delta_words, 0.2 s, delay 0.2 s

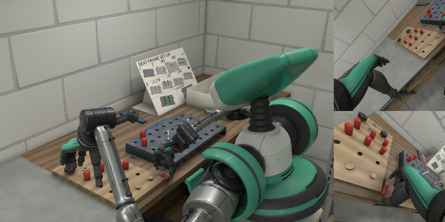R -6 766 1205, 0 100 0, -66 0 75, 42, tips 15 7 124, 15 86 125, 6 43 74, -10 41 66, -21 39 60. L -199 534 832, 0 100 0, 62 0 -78, 96, tips 15 12 123, 21 -106 124, 4 -106 125, -13 -107 122, -28 -104 102. Base. Camera 804, 0 40 92, 100 -1 0

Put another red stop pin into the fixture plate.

R left 1 down 19 tipaway 0 open 1t500500500i500500500m500500499r500500500l500500500 L right 0 B500500500
